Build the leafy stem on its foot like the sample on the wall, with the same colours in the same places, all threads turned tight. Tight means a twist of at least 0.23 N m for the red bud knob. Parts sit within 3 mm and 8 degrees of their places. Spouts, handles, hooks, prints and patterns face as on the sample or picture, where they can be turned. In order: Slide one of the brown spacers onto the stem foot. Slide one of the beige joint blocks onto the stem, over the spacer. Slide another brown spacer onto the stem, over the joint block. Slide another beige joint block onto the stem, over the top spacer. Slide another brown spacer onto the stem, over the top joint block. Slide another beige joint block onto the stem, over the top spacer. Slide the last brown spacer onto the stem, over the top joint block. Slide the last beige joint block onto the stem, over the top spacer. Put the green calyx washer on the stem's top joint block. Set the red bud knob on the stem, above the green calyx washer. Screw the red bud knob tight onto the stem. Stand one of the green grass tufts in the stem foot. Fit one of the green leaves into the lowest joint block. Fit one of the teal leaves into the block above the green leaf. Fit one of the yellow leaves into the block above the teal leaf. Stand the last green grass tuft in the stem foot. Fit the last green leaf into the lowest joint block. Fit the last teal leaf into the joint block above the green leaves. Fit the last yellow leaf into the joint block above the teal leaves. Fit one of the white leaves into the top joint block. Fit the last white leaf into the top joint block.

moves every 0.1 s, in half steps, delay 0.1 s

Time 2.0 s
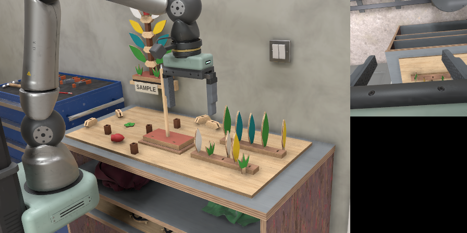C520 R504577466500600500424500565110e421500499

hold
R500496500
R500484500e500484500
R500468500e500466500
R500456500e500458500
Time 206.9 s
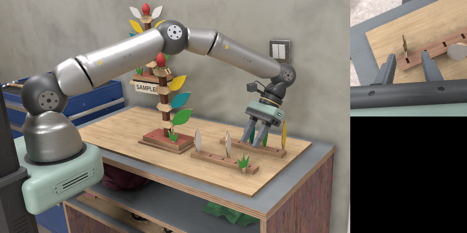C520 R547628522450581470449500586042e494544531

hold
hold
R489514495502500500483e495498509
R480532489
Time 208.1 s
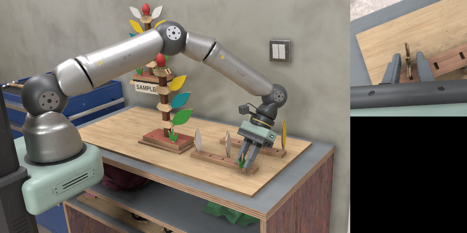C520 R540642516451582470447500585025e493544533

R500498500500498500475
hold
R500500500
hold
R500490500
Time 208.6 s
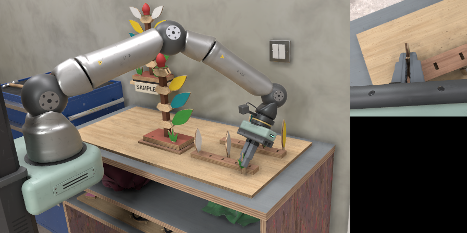C520 R540642516452582469446500584005e493544534

R500470500
R488452498500496500500
R467442494500490500500
R440450490498480500500
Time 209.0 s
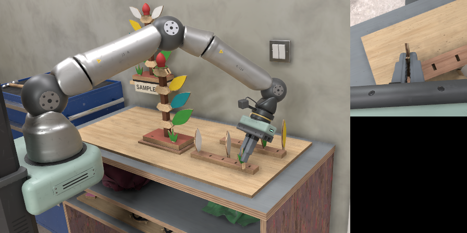C520 R539636516452582469445500584005e491539534

R415474484498468500500
R401494481500462500500
R398500480500462500500
R398500480498462502500e431440528
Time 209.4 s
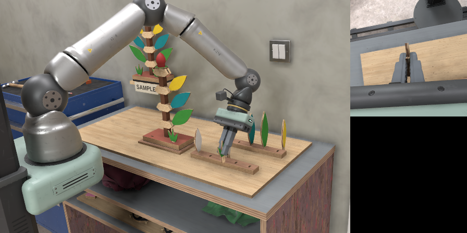C520 R522630513460582459429500570005e478521539

R397500482498462502500e429446526
R399500484500462500500
R401500485500462500500
R408500495498464500500
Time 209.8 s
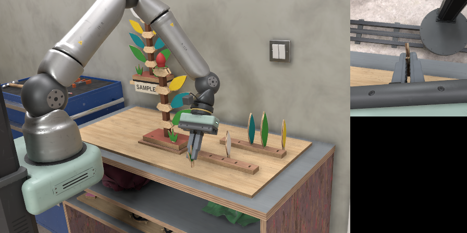C520 R499630509474582449411500546005e463508544

R416500504498464500500
R423500515500462502500
R431500528500462502500
R441500540500464500500
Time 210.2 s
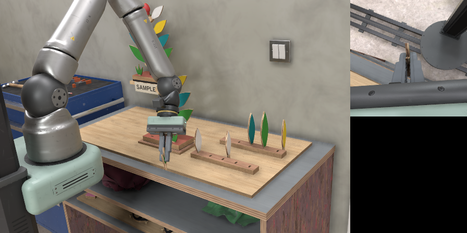C520 R480630509489582444402500519005e447501548

R450500549500464500500
R460500562500464500500
R466500575500464500500
R476500586500462500500e437502523
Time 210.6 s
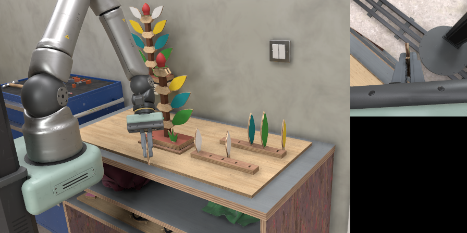C520 R469630520506582443400500490005e432498552

R483502595500462502500e444506522
R488502603500462502500e454510518
R493500608500462500500e460512516
R493500610500462500500
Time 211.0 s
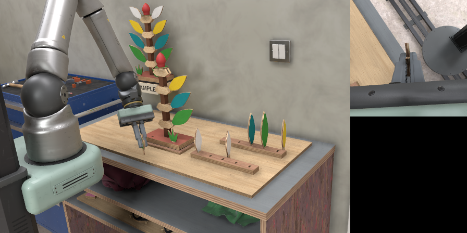C520 R465630541521582447408499462005e419499557

R491502610500462500500
R491502606502464500500
R492500606502464500500
R495500592500468500500
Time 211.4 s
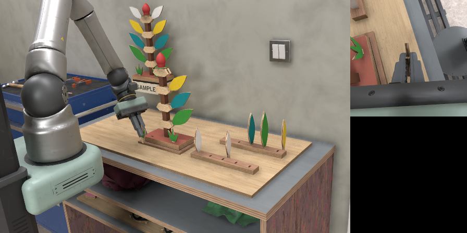C520 R463630566536582455422499437005e413502561

R495502567500478500500
R497500539502486500500
R498500514
hold
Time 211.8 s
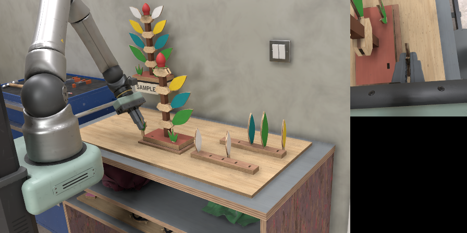C520 R462630581543582462435500424005e410505563

hold
hold
hold
R509502509
R519502520
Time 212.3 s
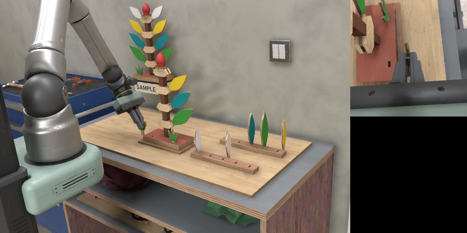C520 R461630581543582463435500424005e410505563

R526502529
R529504532
R526512527
R519520520
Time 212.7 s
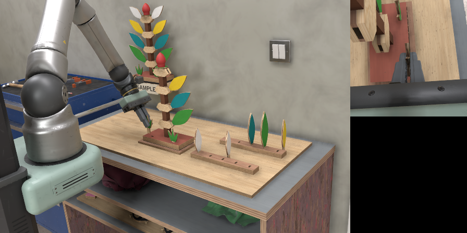C520 R467631588543582463435500424005e413508566

R510522511
R503522504
R500520500
R500516500
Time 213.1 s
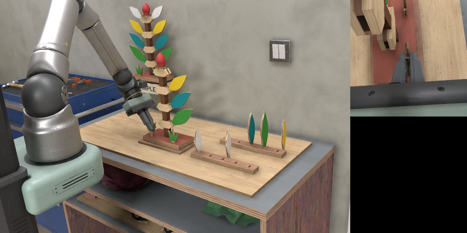C520 R469636590543582463435500424005e415512569

R500510500
hold
hold
R502510498
R502518498
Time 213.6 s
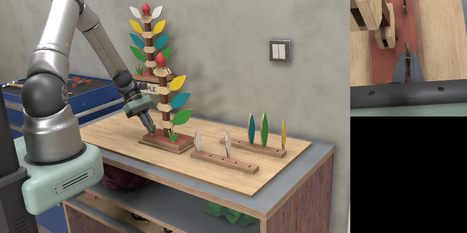C520 R469637590544582463435500424005e415514570

R500522500
R500520500
hold
R502510498500500500500
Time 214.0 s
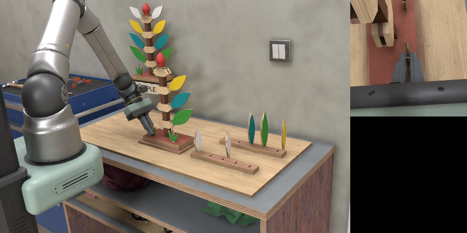C520 R469640590544582463435500424005e415516572

hold
hold
R502510498500500500521
hold
hold
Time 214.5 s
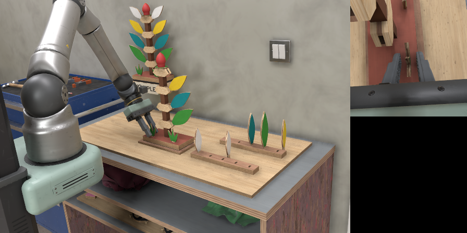C520 R469641590544582463435500424026e415516572

hold
R495490505
R486474512
R482452527503504504500
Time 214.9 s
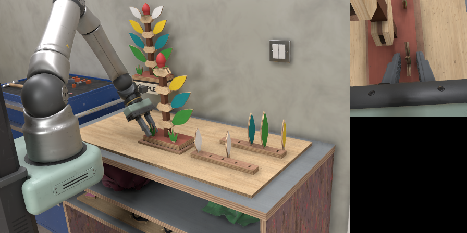C520 R469640590544582463435500424026e415516572

R490432544507510509500
R504424558512518512500
R517426562514524514500
R525430563516528516500e542484482
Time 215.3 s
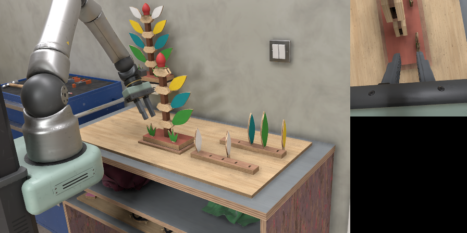C520 R467625601534587464428500431026e418509566

R533430562521528517500e542490484
R540434557520528515500e544494484
R549438548520528511500
R564442538520530511500
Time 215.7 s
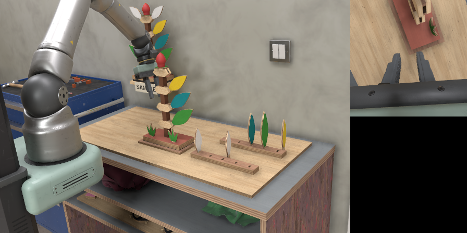C520 R474611612518594471416500446026e428506562

R576448526519530509500
R588460510517528508500
R596470493515526504500
R602482478510524503500
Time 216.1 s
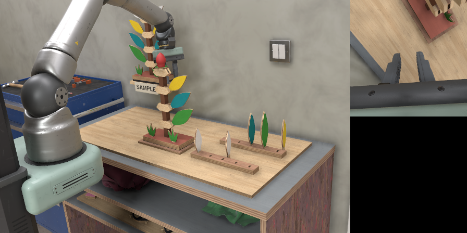C520 R493599618505598483405500468026e440507559

R601492470508522501500
R598498464506520501500
R597500460506518501500
R599500458506518501500
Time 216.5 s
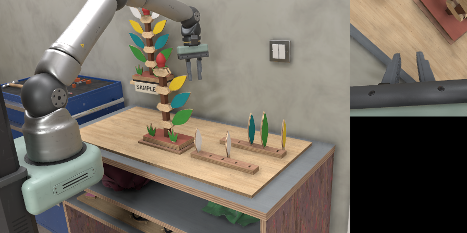C520 R515597611501599488401500484026e452511556

R599500458504518499500
R597502460504518499500
R597502460506518499500
R599500458506518499500
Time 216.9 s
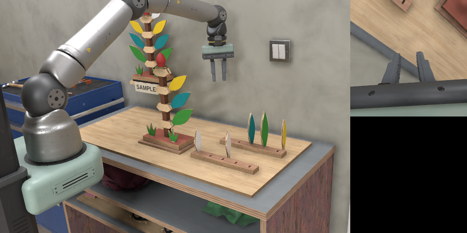C520 R534597603500600491400499496026e466519552

R597500454506518499500
R592506449504522499500
R585508440504526497500
R571512428504530497500
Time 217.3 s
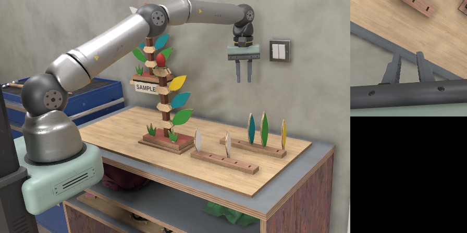C520 R558598591499600496401500514026e480532547

R555516418504534499500
R536520412504536499500
R516522411502538498500
R498520411502538498500e483438478
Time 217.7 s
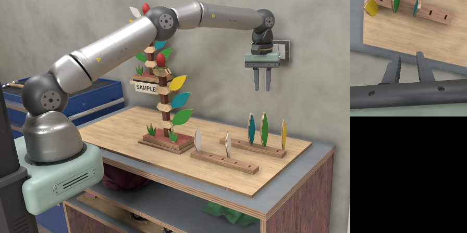C520 R568601575499600499407499536026e487534538

R488524415502536500500
R484520426500530500500
R484514444500522500500
R490508469500512500500
